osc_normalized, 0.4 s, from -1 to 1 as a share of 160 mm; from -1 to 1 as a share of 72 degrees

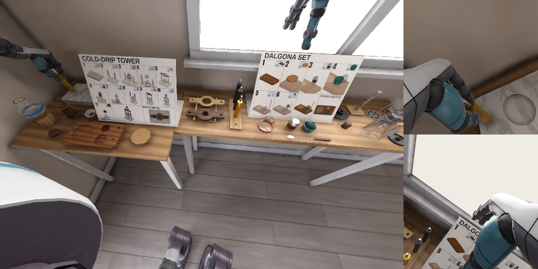R 781 -77 382, -1 1 -100, 94 34 0, 119, tips 21 -14 152, 30 130 154, 6 130 155. L 562 965 132, 0 0 -100, -93 -37 0, 6, tips 22 -39 153, 25 -76 154, 9 -56 79. Base. Camera 220 25 554, 52 19 -83, 35 -94 0

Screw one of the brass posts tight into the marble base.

[0.000, 0.000, 0.000, 0.000, 0.000, 0.000, -1.00, 0.000, 0.000, 0.000, 0.000, 0.000, 0.000, 0.000, 0.000, 0.000, 0.006, -0.003, -0.001, 0.004, 0.003, -0.225, 1.00, -0.001, 0.013, 0.003, -0.003, -0.006, -0.001, 0.000, 0.000, 0.000, 0.000, 0.000, 0.000]
